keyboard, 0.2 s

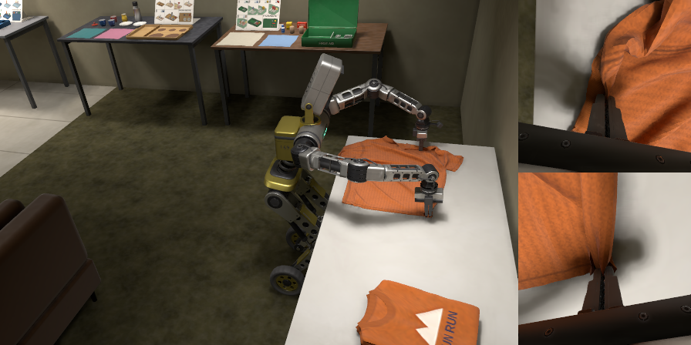R 618 1324 1510, 10 99 -3, 95 -10 -30, 3. L 740 1334 2038, 5 100 -1, -30 0 -95, 2. Base. Camera 2133, -5 57 82, 100 9 0

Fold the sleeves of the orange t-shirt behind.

R> x3 L> r5 w2 i1 x2
